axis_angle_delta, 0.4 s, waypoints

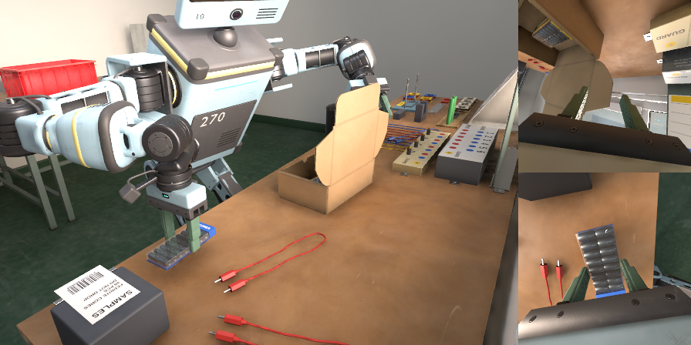R 450 -414 55, -1 -2 -100, -98 -18 2, 56. L 524 212 178, 64 -52 -57, 64 77 1, 58. Base. Camera 978 -711 445, -65 64 -40, 71 70 -5

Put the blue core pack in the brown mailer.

right position: 0.0 0.0 3.3; rotation: -0.07 0.94 -0.32 0.1; gripper: 5.2
left position: 0.0 0.0 0.0
base: 0.0 0.0 0.0
